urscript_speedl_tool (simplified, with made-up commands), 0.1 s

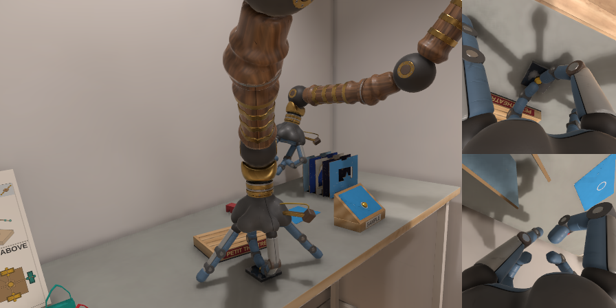R 156 330 1316, -33 92 -21, -64 -38 -67, 15, tips 0 0 179, 34 0 132, 0 34 132, -34 0 132. L 51 423 773, 0 100 0, 30 0 -96, 12, tips 0 16 163, 140 0 163, 0 -15 162, -141 0 162. Base. Camera 432, -1 19 98, 100 5 0

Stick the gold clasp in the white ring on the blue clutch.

right: speedl(in_tool([0.000, 0.000, 0.000, 0.00, 0.00, 0.00]), a=5)
right: rq_move(235)
right: set_thumb([0.000, 0.000, 0.000])
right: set_index([0.000, 0.000, 0.000])
right: set_middle([0.000, 0.000, 0.000])
right: set_ring([0.000, 0.000, 0.000])
left: speedl(in_tool([0.000, 0.002, -0.044, 0.00, 0.00, 0.00]), a=5)
left: rq_move(255)
left: set_thumb([0.000, 0.000, 0.000])
left: set_index([-0.020, 0.000, 0.014])
left: set_middle([0.000, 0.000, 0.000])
left: set_ring([0.014, 0.000, 0.012])
set_base([0.000, 0.000, 0.00])
